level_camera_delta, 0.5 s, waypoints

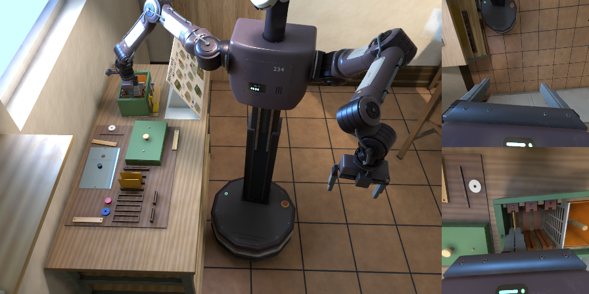R -454 1278 1383, -1 100 -1, -4 1 100, 1. L 358 862 552, 0 100 0, 98 0 -21, 110. Base. Camera 2266, 0 77 63, 100 1 0

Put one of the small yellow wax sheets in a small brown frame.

R500513499500500500513 L500500500 B500500500
